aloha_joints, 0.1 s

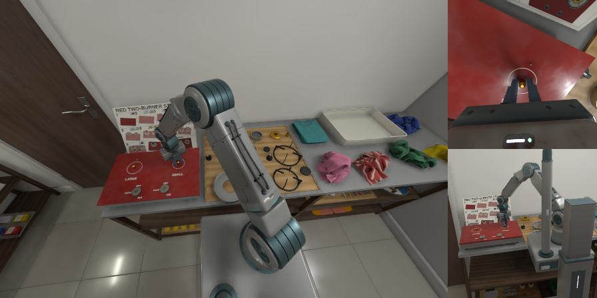R joints -30 43 14 97 -14 41 22, 472 350 92, -1 0 -100, 48 -88 -1, 20. Torso joints 553. Base. Camera 0 143 759, 63 -6 -78, -9 -100 0
[-0.525, 0.759, 0.246, 1.693, -0.244, 0.722, 0.391, 0.18, 0.553, 0.000, 0.000, 0.000]

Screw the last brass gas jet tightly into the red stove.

[-0.427, 0.782, 0.387, 1.689, -0.392, 0.754, -0.001, 0.18, 0.553, 0.000, 0.000, 0.000]
